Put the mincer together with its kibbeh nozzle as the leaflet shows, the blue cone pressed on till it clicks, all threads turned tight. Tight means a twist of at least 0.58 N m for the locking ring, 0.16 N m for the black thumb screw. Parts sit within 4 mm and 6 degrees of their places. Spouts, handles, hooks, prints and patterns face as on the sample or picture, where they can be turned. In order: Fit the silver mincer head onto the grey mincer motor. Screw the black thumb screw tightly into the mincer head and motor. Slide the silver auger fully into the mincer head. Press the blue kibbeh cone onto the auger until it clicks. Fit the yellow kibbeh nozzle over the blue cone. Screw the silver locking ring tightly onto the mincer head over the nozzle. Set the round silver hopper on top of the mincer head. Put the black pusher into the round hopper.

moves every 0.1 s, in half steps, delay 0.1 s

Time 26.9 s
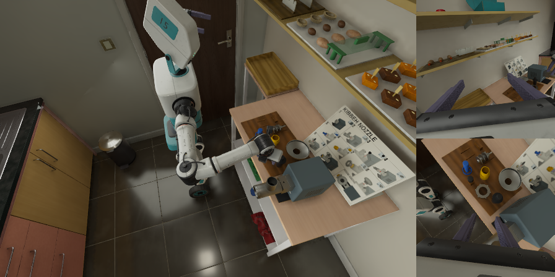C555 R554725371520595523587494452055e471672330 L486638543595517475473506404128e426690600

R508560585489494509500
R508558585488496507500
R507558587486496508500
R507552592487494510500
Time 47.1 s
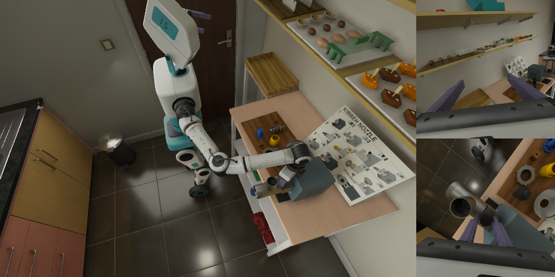C555 R571730341499600501564500577039e498678340 L486638543595517475473506404128e426690600

R500502500500432500500
R500502500499476498500
R500500500499534498500
R500500500500580500500
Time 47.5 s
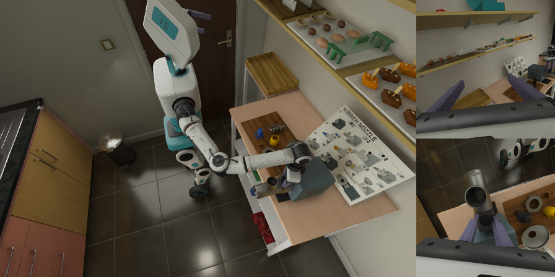C555 R571730341499600501519500598033e498678340 L486638543595517475473506404128e426690600

R500500500501600502500
R500500500501602502500
R500500500500602500496
R500500500500602500500
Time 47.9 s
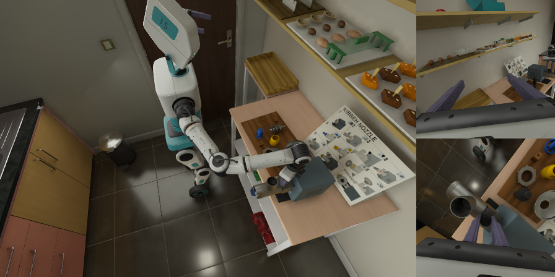C555 R571730341499600501577500564028e498679340 L486638543595517475473506404128e426690600

R500500500500602500500
R501500502500602500500
R501500502500602500500e498496497
R501500502500602500500
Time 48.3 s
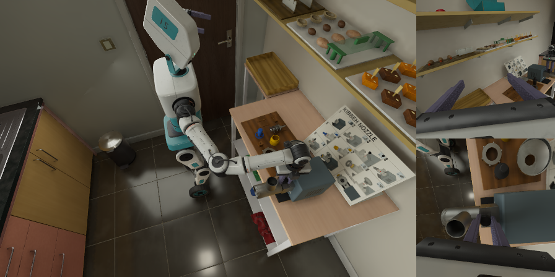C555 R571730341500600501600500492028e497679340 L486638543595517475473506404128e426690600

R500500500502604499500
R500500500502604499500
R501500502500602500500
R501500502500602500500
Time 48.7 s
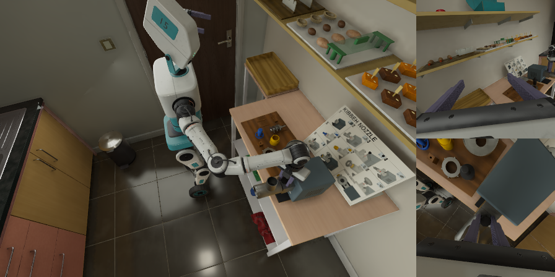C555 R571730341501600501558500418028e496679339 L486638543595517475473506404128e427690600

R501500502500602500500
R500500500500602500500
R500500500502602499500
R500500500502602499500
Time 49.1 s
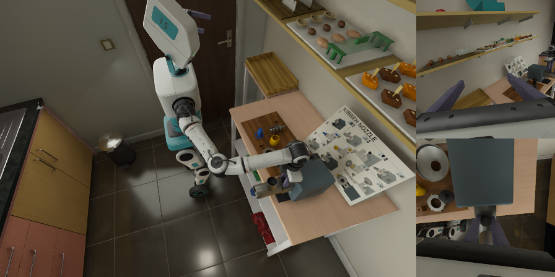C555 R571730341501600500494500400028e496679339 L486638543595517475473506404128e427690600

R500500500500602500500e502494499
R501500502500604500500
R500500500502604499500
R500500500502602499500
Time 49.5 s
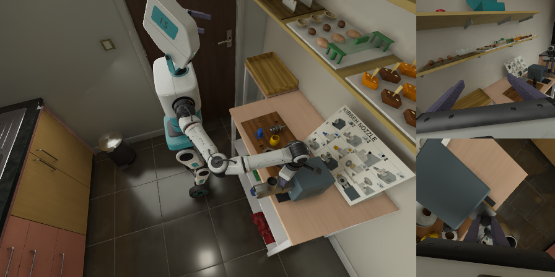C555 R571730341501600499425500433028e496679339 L486638543595517475473506404128e427690600

R500500500502602499500
R500500500502602499500
R500500500502602499500
R500500500500602500500
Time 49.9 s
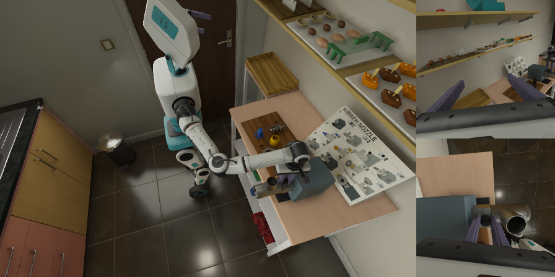C555 R571731341500600499400500505028e497679340 L486638543595517475473506404128e427690600

R500500500500602500500
R500500500500602500500
R500500500500604500500
R500500500500596500500
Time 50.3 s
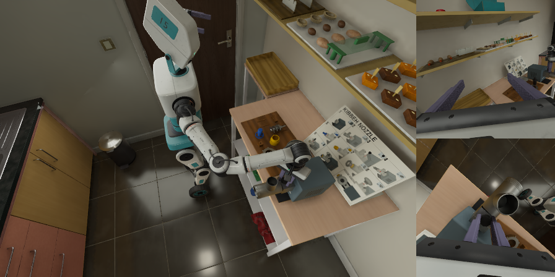C555 R571731341499600499432500573028e498680340 L486638543595517475473506404128e427690600

R500500500500560500500
hold
hold
hold
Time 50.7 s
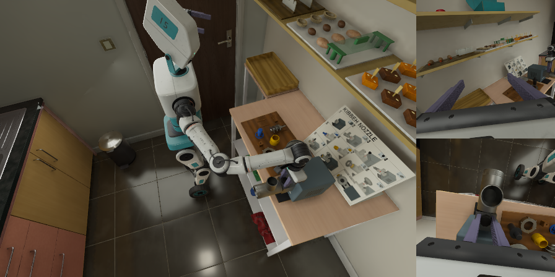C555 R571731341499600500472500596028e498680340 L486638543595517475473506404128e427690600

R500500500500494500511
R500500500500484500500e498494497
R500500500500448500500
R500500500500412500500
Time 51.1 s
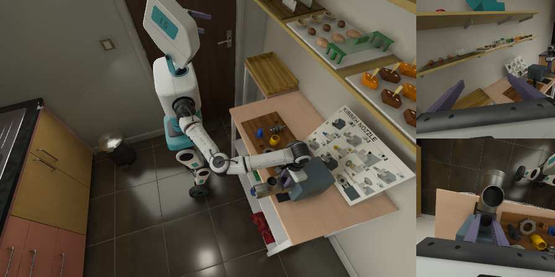C555 R571731341499600500467500594028e498680340 L486638543595517475473506404128e427690600

R500500500500396500500
R500500500500392500500
R500500500499392498500
R500500500499392498500
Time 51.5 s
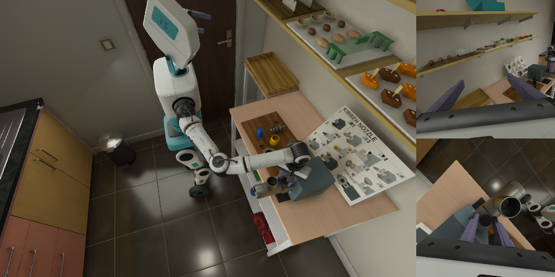C555 R571731341500600499408500538039e497679340 L486638543595517475473506404128e426690600

R500500500500392500500
R502500499500392500500
R502500499500392500500
R500498500499392498500
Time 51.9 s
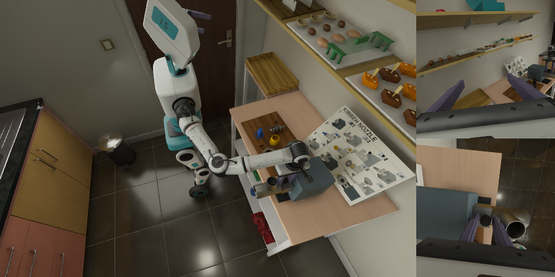C555 R571731341501600499409500459039e497680340 L486638543595517475473506404128e426690600

R500500500499392498500
R500500500500392500500e498494497
R500500500500392500500
R500500500500392500500
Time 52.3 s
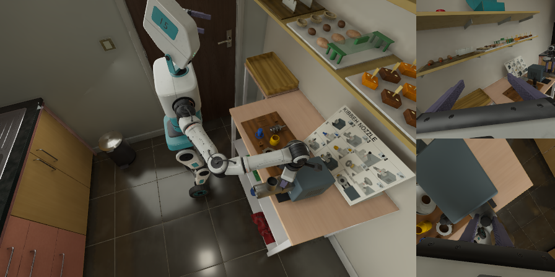C555 R571730341502600500468500405039e496679339 L486638543595517475473506404128e427690600

R500500500500392500500
R500500500500392500500
R500500500500392500500
R500500500500392500500
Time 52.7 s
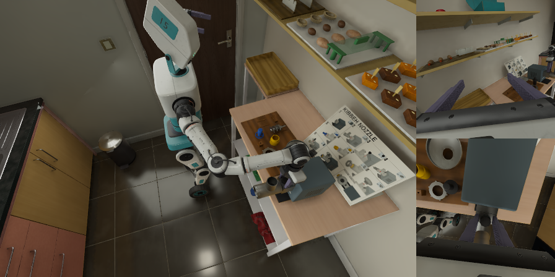C555 R571731341501600501548500412039e496679339 L486638543595517475473506404128e427690600

R500500500499392498500
R500500500499392498500
R498500501498392501500
R498500501498392501500
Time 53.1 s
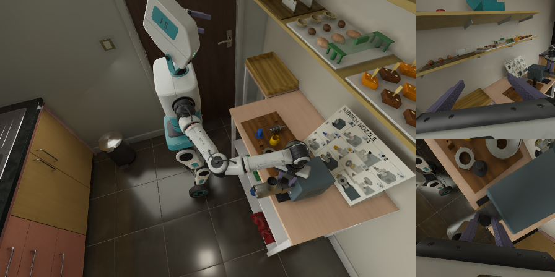C555 R571730341501600502594499465039e497679340 L486638543595517475473506404128e427690600

R500500500500392500500
R500500500500392500500e503492501 Le500500500
R500500500500392500500
R502500499500392500500
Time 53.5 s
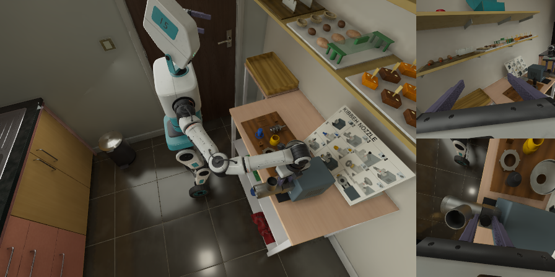C555 R571730341500600501584500554039e497678340 L486638543595517475473506404128e427690600

R500500500500392500500
R500500500500398500486
R500500500497432499500
R500500500497476499500
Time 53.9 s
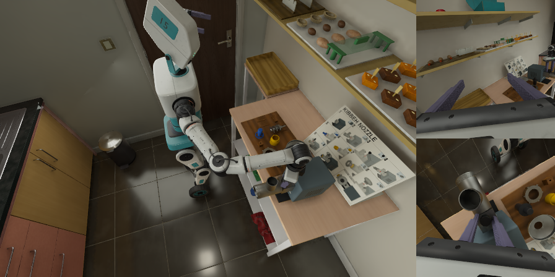C555 R571730341499600501524499597039e498678340 L486638543595517475473506404128e427690600

R500500500500536500500
R500500500501584502500
R500500500500602500500
R500500500500604500496
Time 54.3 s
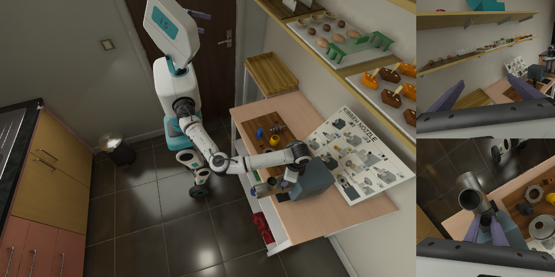C555 R571731341499600501556500583028e498679340 L486638543595517475473506404128e427690600

R501500502502606499500
R501500502502606499500
R501500502500606500500
R501500502500606500500
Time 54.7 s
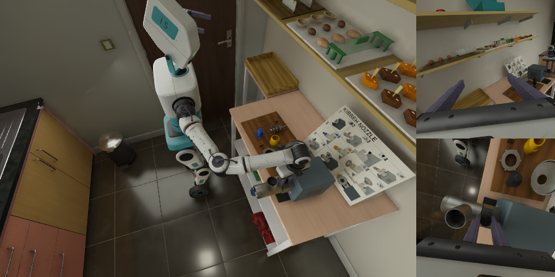C555 R571731341500600501596500527028e497679340 L486638543595517475473506404128e427690600

R501500502502604499500
R501500502502604499500e494494494
R501500502500606500500
R501500502500606500500
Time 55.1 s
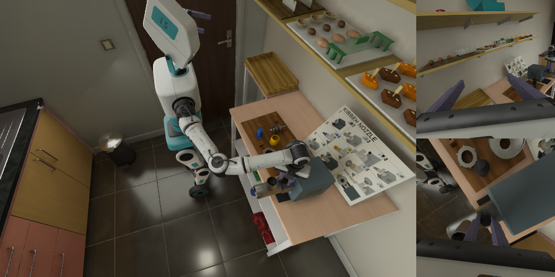C555 R571731341501600501581500442028e497679340 L486638543595517475473506404128e427690600

R501500502502606499500
R501500502502606499500
R501500502500604500500
R503500501500604500500
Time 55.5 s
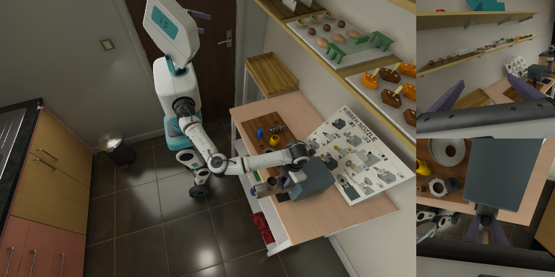C555 R571731341501600500524500403028e496679339 L486638543595517475473506404128e427690600

R503500501500606500500
R502500499500606500500
R502500499500606500500
R502500499500598500500
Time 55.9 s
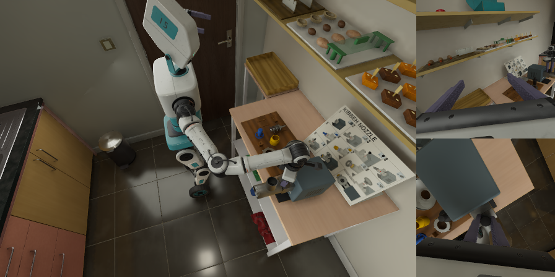C555 R571731341501600499448500415028e497679340 L486638543595517475473506404128e427690600

R502500499500562500500
hold
hold
hold
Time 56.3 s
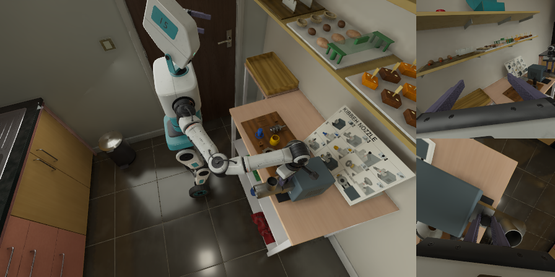C555 R571731341501600499414500448028e497680340 L486638543595517475473506404128e427690600

R500500500500546500500
R500500500500592500500e499494498
R500500500500606500500
R500500500500608500500
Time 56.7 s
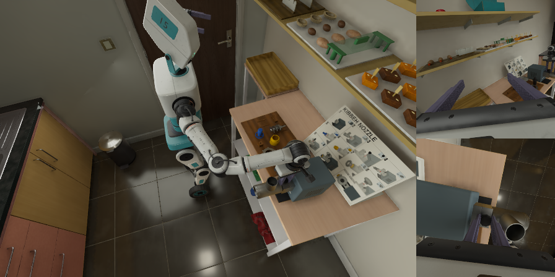C555 R571731341500600499402500480028e497679340 L486638543595517475473506404128e427690600

R500500500500608500500
R500500500500608500500
R500500500500608500500
R500500500500600500500
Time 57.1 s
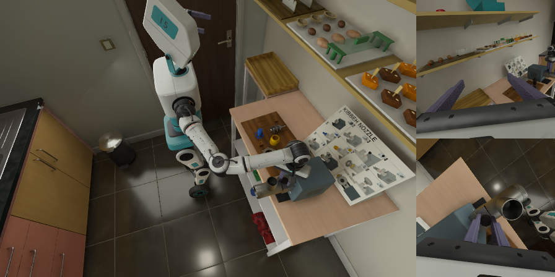C555 R571731341500600499418500557028e498679340 L486638543595517475473506404128e427690600

R500500500500562500500
R500500500500522500500
hold
hold
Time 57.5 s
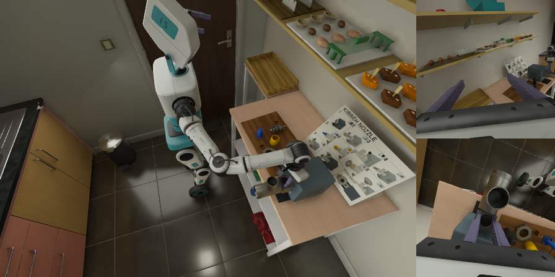C555 R571731341499600499454500589028e498680340 L486638543595517475473506404128e427690600

R500500500500496500511
R500500500500484500500
R500500500500452500500
R500500500500420500500
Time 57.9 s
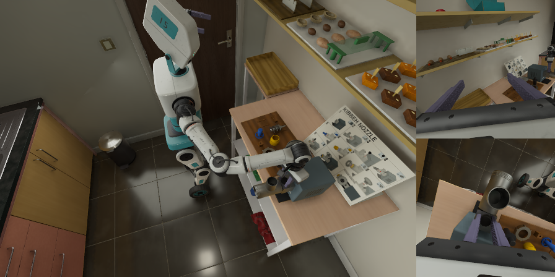C555 R571731341499600499446500584029e498680340 L486638543595517475473506404128e427690600

R500500500500406500500
R500500500500402500500
R500500500500402500500
R500500500500402500500
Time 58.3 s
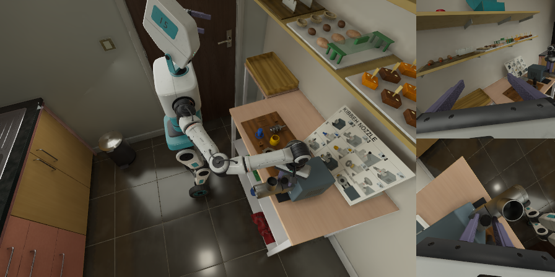C555 R571731341500600499407500537039e498680340 L486638543595517475473506404128e427690600

R500500500499402498500
R500500500499402498500
R500500500500404500500
R500500500500404500500e498494497
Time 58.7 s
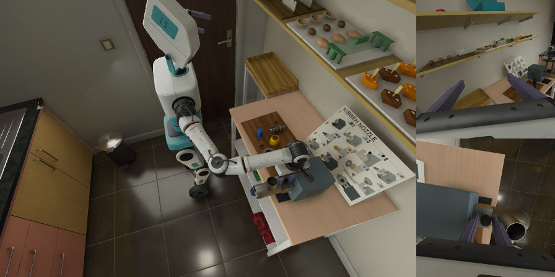C555 R571731341501600499407501464039e497680340 L486638543595517475473506404128e427690600

R500500500500402500500
R499500498500402500500
R500500500500402500500
R502500499500404500500
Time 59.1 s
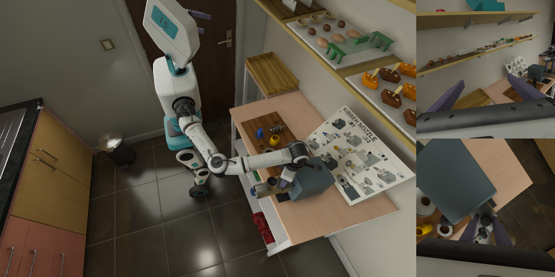C555 R571731341501600500455500411039e496679339 L486638543595517475473506404128e427690600

R500500500500404500500
R500500500500402500500
R500500500500402500500
R500500500500408500486
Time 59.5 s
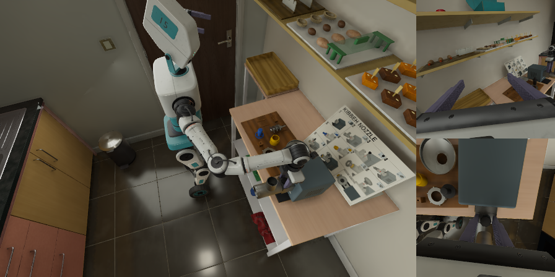C555 R571731341501600501527500404039e496679339 L486638543595517475473506404128e427690600

R500500500500438500500
R500500500500480500500
R500500500500536500500
R500500500500584500500
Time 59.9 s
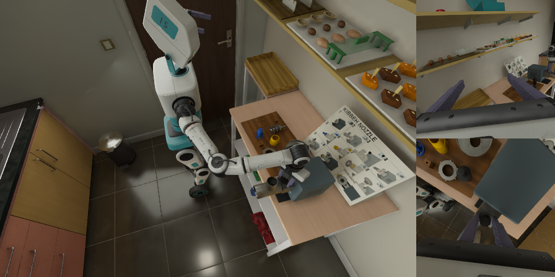C555 R571731341501600501563500422029e497679340 L486638543595517475473506404128e427690600

R500500500500606500500
R500500500500608500500e496494498 Le501500502
R500500500500608500496 Le494502501
R500500500500608500500
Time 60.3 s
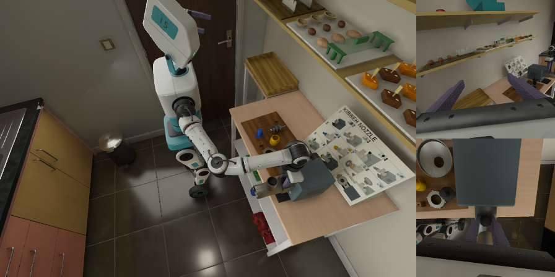C555 R571731341502600500491500400028e496679339 L486638543595517474473506404128e427690600

R500500500500608500500
R500500500500600500500
R500500500500564500500
hold
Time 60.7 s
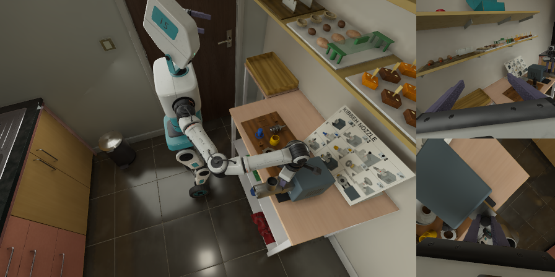C555 R571731341501600499429500429028e496679339 L486638543595517475473506404128e426690600

hold
hold
R500500500500546500500
R500500500500592500500
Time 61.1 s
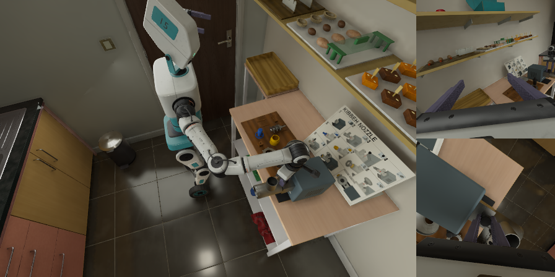C555 R571731341501600499420500440028e496679339 L486638543595517475473506404128e426690600

R500500500500606500500
R500500500500608500500
R500500500502612499500
R500502500502612499500
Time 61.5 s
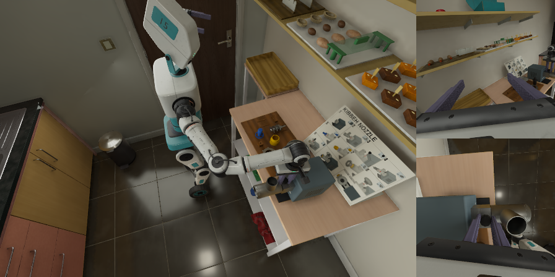C555 R571731341500600498400501505029e497679340 L486638543595517475473506404128e426690600

R500502500500612500500
R500502500501604502500
R500502500501566502500
hold
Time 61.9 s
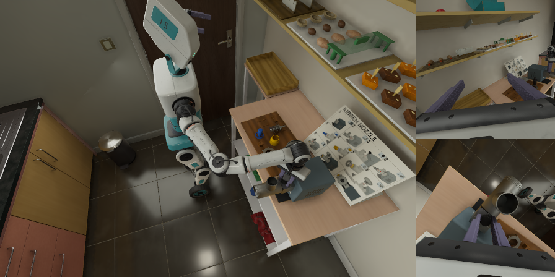C555 R571731341499600499434500575029e498680340 L486638543595517475473506404128e426690600

R499502498500506500500
hold
R499502498500504500511
hold
R499502498500502500500
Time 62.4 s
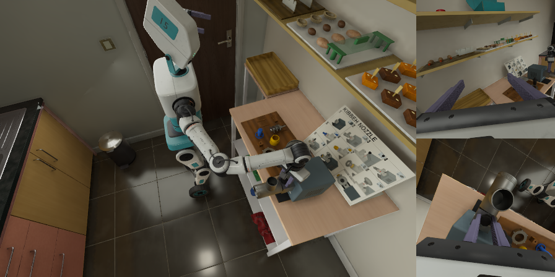C555 R571731341499600499442500581028e498680340 L486638543595517475473506404128e426690600

hold
hold
R501498502
hold
hold
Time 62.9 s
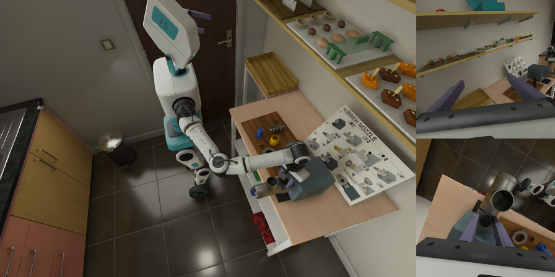C555 R571731341499600499442500582039e498680340 L486638543595517475473506404128e426690600

hold
R500500500500456500500
R500500500500414500500e498494497
R500500500500400500500
R500500500501398502500
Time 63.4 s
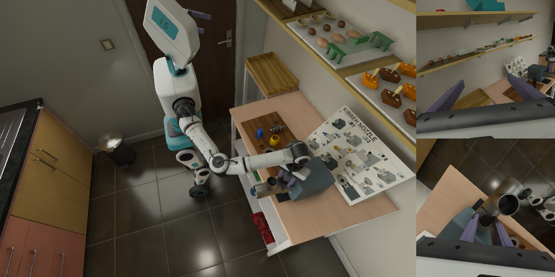C555 R571731341500600499414500552039e497679340 L486638543595517475473506404128e426690600

R500500500501398502500
R500500500500398500500
R500500500500398500500
R500500500500398500500
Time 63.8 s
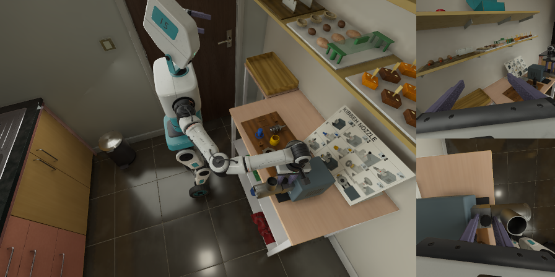C555 R571731341499600499403499477039e498680340 L486638543595517475473506404128e426690600

R500500500501398502500
R500500500501398502500
R500500500500398500500
R500500500500398500500
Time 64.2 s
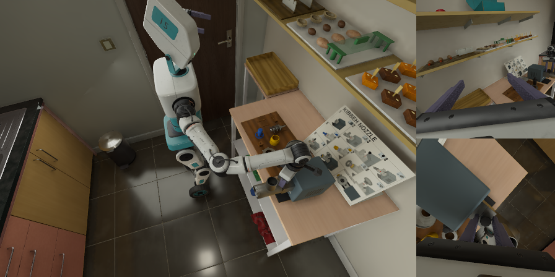C555 R571731341499600499439499421039e498680340 L486638543595517475473506404128e426690600

R500500500501398502500
R500500500501398502500e498494497
R500500500503398501500
R500500500503398501500
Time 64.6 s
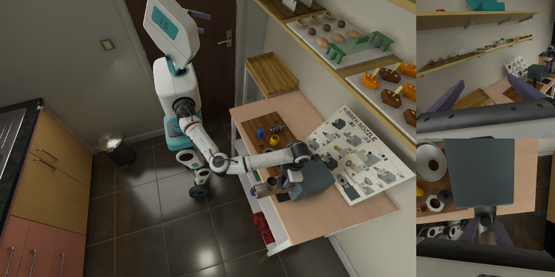C555 R571731341499600499512499401039e498679340 L486638543595517475473506404128e426690600

R500500500500396500500
R500500500500396500500
R500500500501398502500
R500500500501398502500
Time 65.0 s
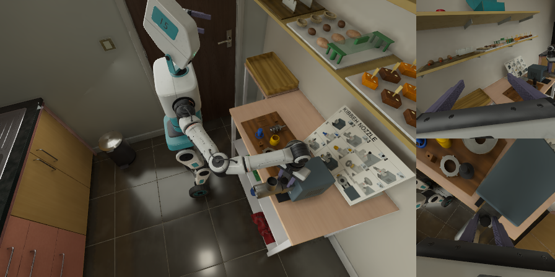C555 R571731341500600499578500438039e497679340 L486638543595517475473506404128e426690600

R500500500500398500500
R500500500500398500500
R500500500501398502500
R500498500501406502500
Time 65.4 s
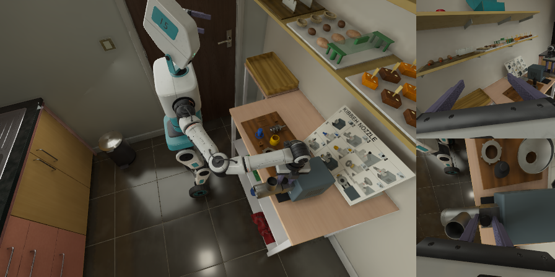C555 R571731341500600499598500520039e497679340 L486638543595517475473506404128e426690600

R500480500500442500500
R501460502500478500500
R503448508500494500500
R503444517500494500500e514482510
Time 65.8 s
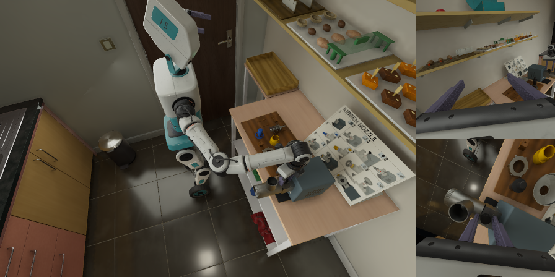C555 R571727341500600499584501554039e498678341 L486638543595517475473506404128e426690600

R508452540499486498500e516482511
R515466566498478497500
R519484584496472498500
R523496594499466498496
